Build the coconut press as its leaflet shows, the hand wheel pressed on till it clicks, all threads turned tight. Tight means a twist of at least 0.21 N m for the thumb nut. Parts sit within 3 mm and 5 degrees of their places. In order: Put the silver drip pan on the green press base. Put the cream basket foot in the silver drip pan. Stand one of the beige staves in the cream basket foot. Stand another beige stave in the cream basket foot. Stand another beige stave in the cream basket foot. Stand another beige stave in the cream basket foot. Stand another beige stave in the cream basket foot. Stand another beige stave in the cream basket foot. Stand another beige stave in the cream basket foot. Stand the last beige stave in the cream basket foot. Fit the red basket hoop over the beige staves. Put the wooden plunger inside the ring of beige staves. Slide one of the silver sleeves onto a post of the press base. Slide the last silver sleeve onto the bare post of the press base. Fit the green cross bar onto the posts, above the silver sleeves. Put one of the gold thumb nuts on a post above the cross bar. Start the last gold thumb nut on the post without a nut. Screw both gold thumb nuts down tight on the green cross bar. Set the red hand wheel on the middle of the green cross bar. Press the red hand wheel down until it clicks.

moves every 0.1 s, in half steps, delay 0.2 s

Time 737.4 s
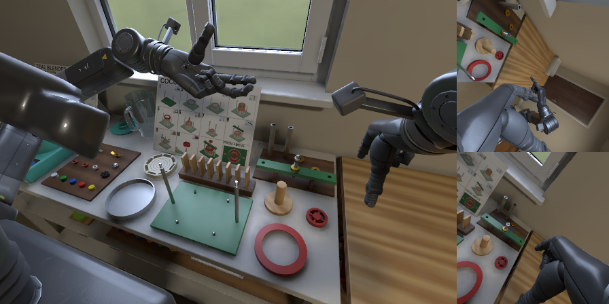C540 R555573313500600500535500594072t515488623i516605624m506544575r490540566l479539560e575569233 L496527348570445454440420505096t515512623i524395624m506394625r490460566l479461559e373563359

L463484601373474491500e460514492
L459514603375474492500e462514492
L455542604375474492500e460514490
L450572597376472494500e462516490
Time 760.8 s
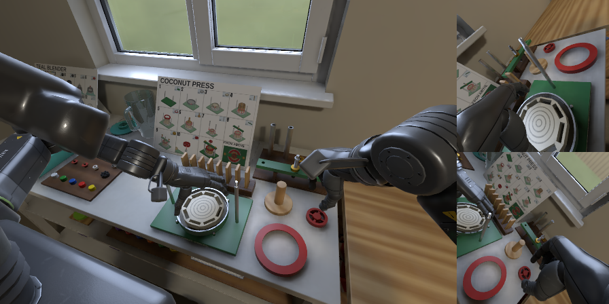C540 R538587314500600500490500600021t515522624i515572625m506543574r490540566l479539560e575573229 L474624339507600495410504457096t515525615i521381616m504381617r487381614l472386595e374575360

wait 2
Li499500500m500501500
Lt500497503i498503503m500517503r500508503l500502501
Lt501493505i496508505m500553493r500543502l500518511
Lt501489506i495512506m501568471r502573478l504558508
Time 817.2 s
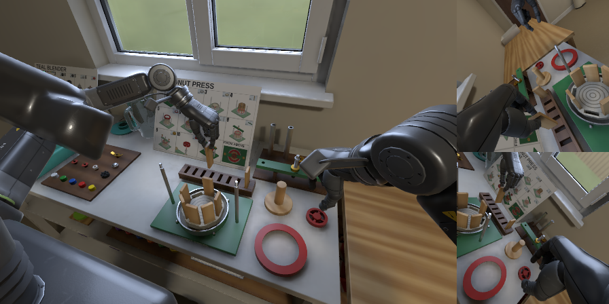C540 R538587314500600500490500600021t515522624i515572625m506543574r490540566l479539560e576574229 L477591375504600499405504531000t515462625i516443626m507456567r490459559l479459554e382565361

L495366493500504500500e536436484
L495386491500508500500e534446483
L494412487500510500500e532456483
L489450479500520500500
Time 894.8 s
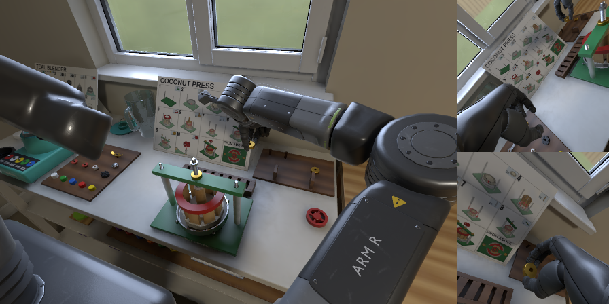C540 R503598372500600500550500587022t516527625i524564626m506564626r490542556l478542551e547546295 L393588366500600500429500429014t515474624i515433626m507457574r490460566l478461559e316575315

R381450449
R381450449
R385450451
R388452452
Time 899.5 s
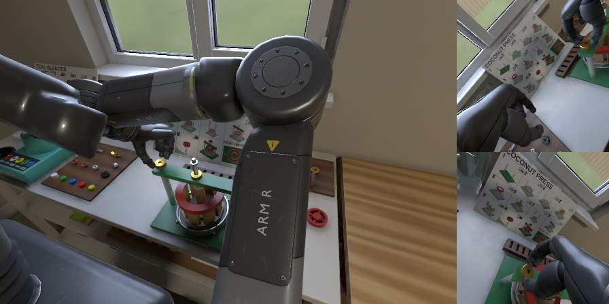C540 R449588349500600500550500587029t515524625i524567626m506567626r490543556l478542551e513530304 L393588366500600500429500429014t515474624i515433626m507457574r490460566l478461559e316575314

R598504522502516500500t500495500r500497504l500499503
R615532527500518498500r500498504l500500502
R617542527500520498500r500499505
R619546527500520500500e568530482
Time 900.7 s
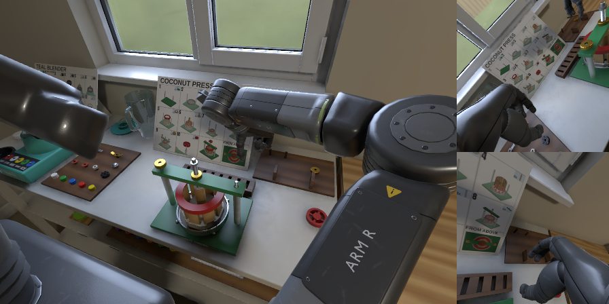C540 R519605367500600500580500560051t515514625i524580626m506580626r490540566l479540559e551546292 L393588366500600500429500429014t515474624i515433626m507457574r490460566l478461559e315575314

R619546527500520500500
R622544528500520498500
R620544528502520498500e511534504
R615544527502520500500e505530507
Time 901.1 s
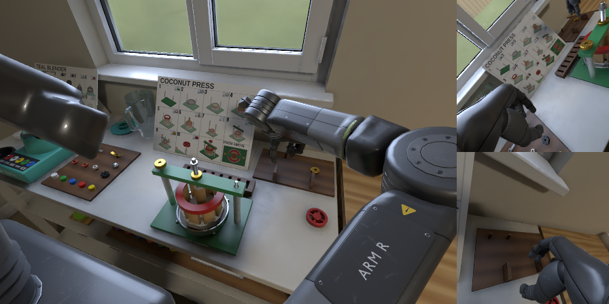C540 R541613372500600499587501549051t515514625i524580626m506580626r490540566l478539560e556555290 L393588366500600500429500429014t515474624i515433626m507457574r490460566l478461559e315575314

R609546524502518500500
R580540518502514500500
R548536511502508498500
R519520505502504498500
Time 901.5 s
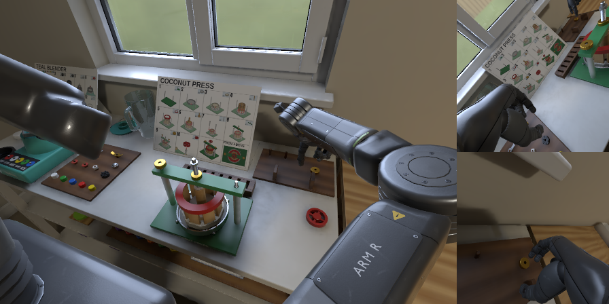C540 R565623378500600499593500537051t515514625i524580626m506580626r490540566l478539560e557562292 L393588367500600501429500429014t515474624i515433626m507457574r490460566l478461559e315575314

hold
hold
hold
hold
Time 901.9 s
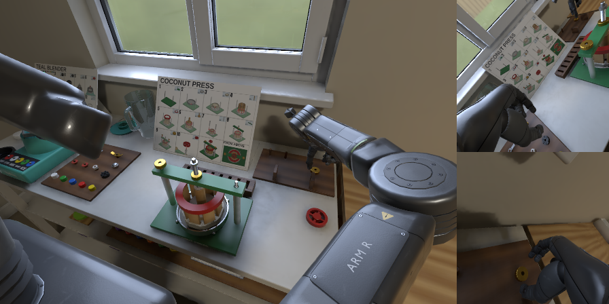C540 R569627379500600500594500534051t515514625i524580626m506580626r490540566l478539560e557563293 L393588366500600500429500429014t515474624i515433626m507457574r490460566l478461559e315575314

hold
hold
R498498498
hold
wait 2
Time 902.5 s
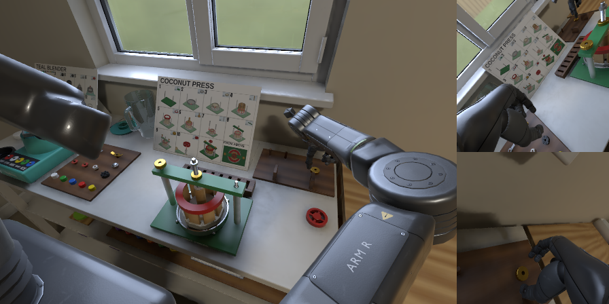C540 R568627379501600500594499534051t515514625i524580626m506580626r490540566l478539560e557563293 L393588366500600500429500429014t515474624i515433626m507457574r490460566l478461559e315575314

R502508498t500505500i500495500m500495500 L506498499500486500500t500505500i500495499
R502518500500498502500 L514498500500470500500t500506500i500494499
R502524500t500505500i500494500m500494500 L524498500500450500500i500495500
R502524500t500505500i500494500m500494500 L529498502500434500500
R502524498t500505500i500494500m500494500 L533498501500426500500
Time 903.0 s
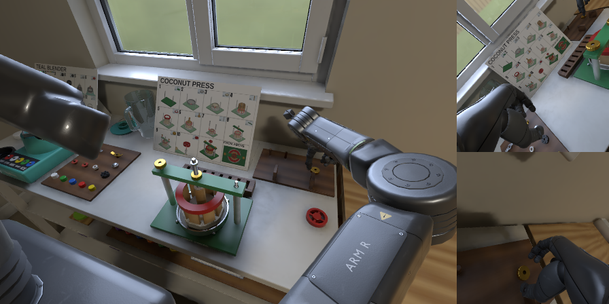C540 R569630379500600500594500535043t515518625i524575626m506575626r490540566l478539560e557565293 L395588367500600500440500420021t515478624i515428625m507456574r490460566l478461559e317572317

R502520498t500505500i500494500m500494500 L535498503500424500500e547430554
R500512498t500505500i500493500m500494500 L535498503500422500500
R500504498t500505500i500493500m500494500 L533496503500420500500
Rt500506500i500493500m500494500 L533498503500420500500
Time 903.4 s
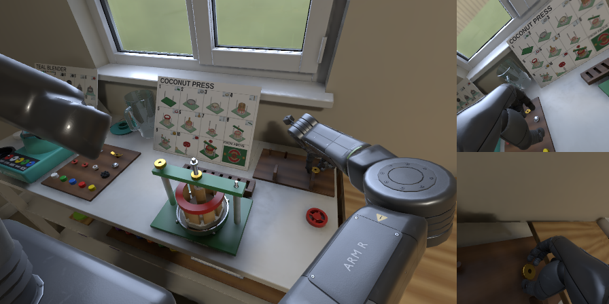C540 R569635380500600500594500535030t515523625i524568626m506568626r490540566l478539560e557567294 L402589368500600500490500401023t515479624i515427626m507456574r490460566l478461559e326559327

Rt500502499i500498499m500499499 L533498503500422500500
Rt501508498i499495498m500497498r500500499l500501499 L535500503500422500500e596432544
Rt501515496i498493497m500494497r500500497l501500497 L535500503500422502500e597422528
Rt502520495i498491497m500492497l501501497 L533496503502422502500e599420513
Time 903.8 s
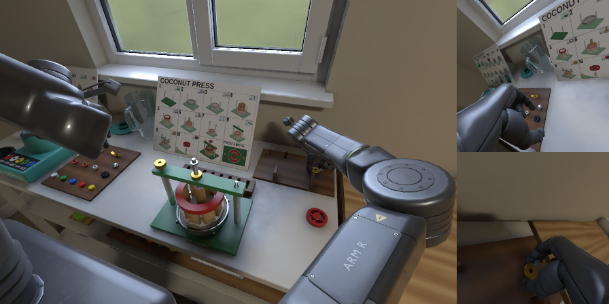C540 R569635380500600500594500535025t515524625i524564626m506565626r490540566l478539560e557567294 L409589369500600499545499411023t515479624i515427626m507456574r490460566l478461559e344545339

Rt502519495r500500497 L533496501502422500500e596430506
Ri499490497r500500497l501501498 L533498503500422500500e594448506
Rm499492497l500500498 L531500503500422500500e590460505
Rr500500497l500500498 L531500503500424500500e583468502
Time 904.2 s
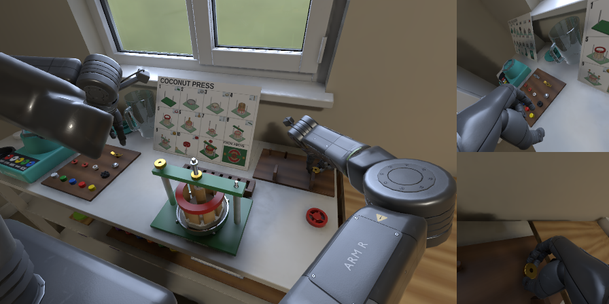C540 R569635379500600500594500535022t515527624i524564625m507564625r490540563l479540557e557567294 L416589370500600500587500450023t515479624i515427626m507456574r490460566l478461559e364531341

R500492498 L529496504502428498500e572482505
R498474498r500501497l500501498 L523498503502444498500e552498508
R495450497500498500500 L514498502500460500500e539498504
R484436490500490500500 L506498499500478500500e524496500
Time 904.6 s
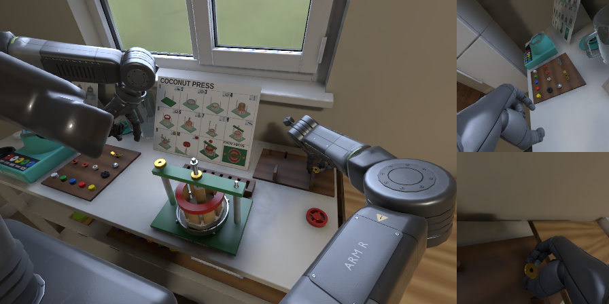C540 R569635379500600500594500535022t515527624i525563625m506564625r490540560l479540554e557566293 L422589371500600500600500501023t515479624i515427626m507456574r490460566l478461559e379526341

R473430480500480500500t501517495r499501498l500501498
R454438466500468500500
R439446457500456500500
R430450452500448500500r500501499
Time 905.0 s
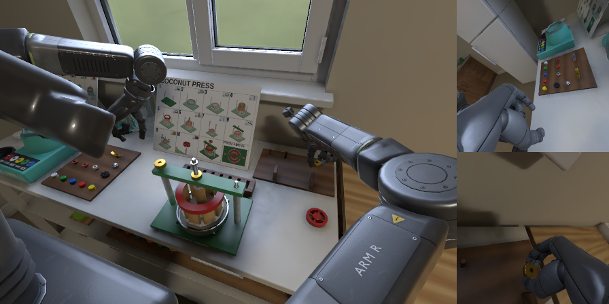C540 R565622377500600500590500545022t515527624i525563625m506564625r490541557l478541552e560559287 L424589371500600500599500515023t515479624i515427626m507456574r490460566l478461559e382525341

R428450450500446500500
R428448450500446500500
R426448451500446502500
R426448451498446502500e515486451
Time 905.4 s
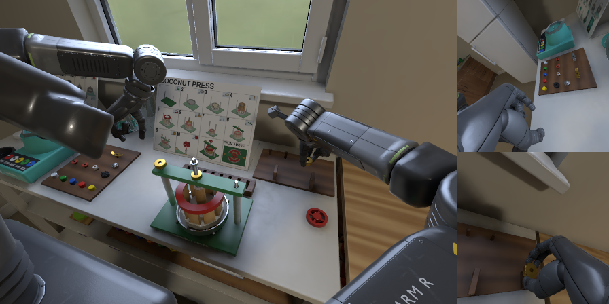C540 R551612367500600500567499574022t515527624i525563625m506564625r490542556l478542551e566555274 L424589371500600500599500515023t515479624i515427626m507456574r490460566l478461559e382525341

R426448451498446500500e512486456
R426448451500446500500e510490460
R426448451500446502500e509494464
R427448448500446502500e504494473
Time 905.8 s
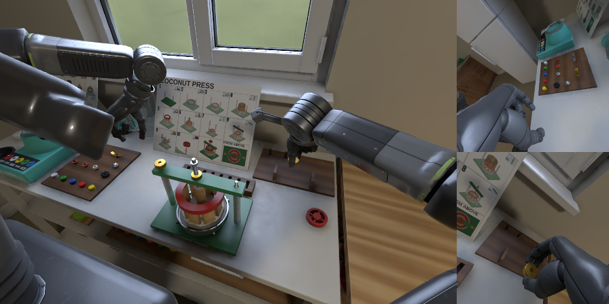C540 R536602357500600500534500594022t515527624i525563625m506564625r490542556l478542551e569553264 L424589371500600500599500515023t515479624i515427626m507456574r490460566l478461559e382526341

R425450449498446500500e503494479
R426448451498446500500e500490486
R426448451500444500500
R426446451500444502500
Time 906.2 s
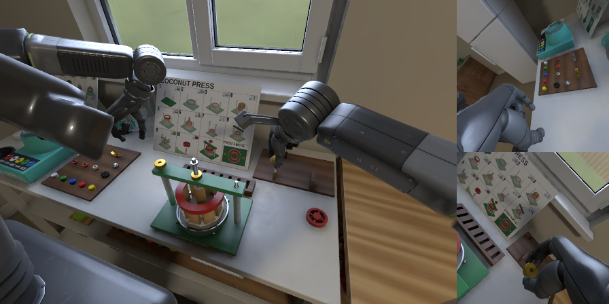C540 R520592346500600500496500600022t515527624i525563625m506564625r490542556l478542551e569551259 L424589371500600500599500515023t515479624i515427626m507456574r490460566l478461559e382526341

R428450452498446502500
R435454457498454502500
R444466464498460500500
R460500474500472500500
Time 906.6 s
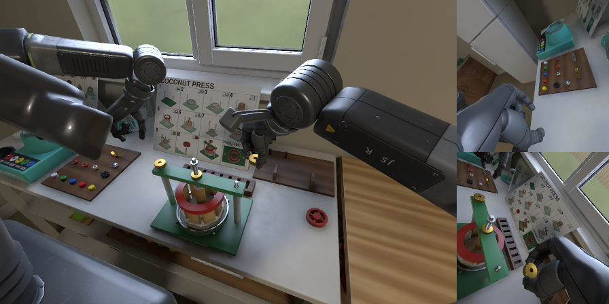C540 R506582336500600501458500591022t515527624i525563625m506564625r490542556l478542551e569549259 L424589371500600500599500515023t515479624i515427626m507456574r490460566l478461559e382526341

R475536484500482502500e503512504
R489554492498492502500
R495550497
R498532498
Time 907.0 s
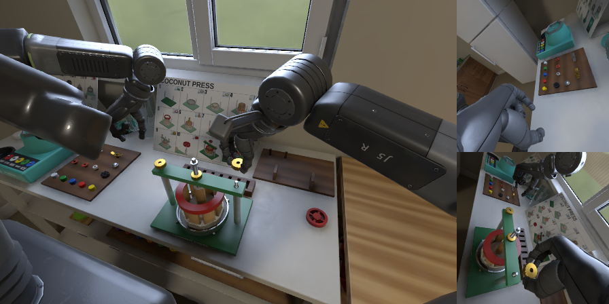C540 R499584331500600500442500582022t515527624i525563625m506564625r490542556l478542551e569551259 L424589371500600500599500515023t515479624i515427626m507456574r490460566l478461559e382526341

hold
hold
hold
R496500501
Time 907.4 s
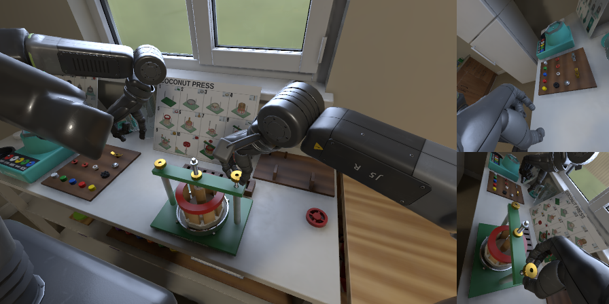C540 R498590331500600500442500582022t515527624i525563625m506564625r490542556l478542551e570553260 L424589371500600500599500515023t515479624i515427626m507456574r490460566l478461559e382525341

R494502501
R494502501
R496504499
R498506498
R500508498
